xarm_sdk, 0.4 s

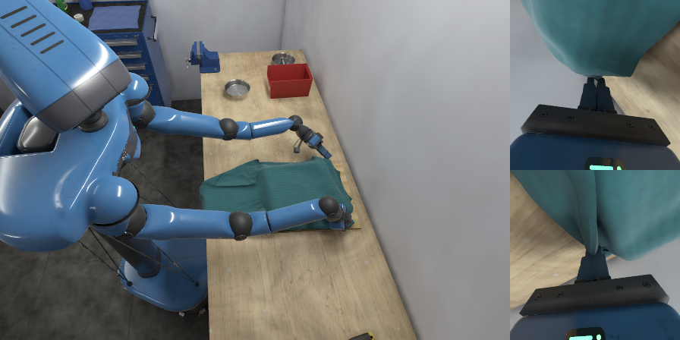R 838 -186 921, 53 2 -85, 32 92 22, 4. L 867 164 932, 66 -56 -50, 2 68 -73, 7. Base. Camera 373 -624 1991, 11 57 -81, 99 -15 3
right.set_servo_cartesian([838.1, -185.7, 920.5, 165.8, 28.8, 153.9])
right.set_gripper_position(36)
left.set_servo_cartesian([867.5, 164.1, 931.9, -124.2, 27.7, -147.7])
left.set_gripper_position(61)
base.move(0.0, 0.0, 0.0)

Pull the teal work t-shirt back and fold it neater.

right.set_servo_cartesian([838.7, -183.8, 920.2, 165.9, 28.8, 153.9])
right.set_gripper_position(0)
left.set_servo_cartesian([867.7, 160.1, 934.2, -124.6, 27.5, -147.9])
left.set_gripper_position(47)
base.move(0.1, 0.0, 0.0)
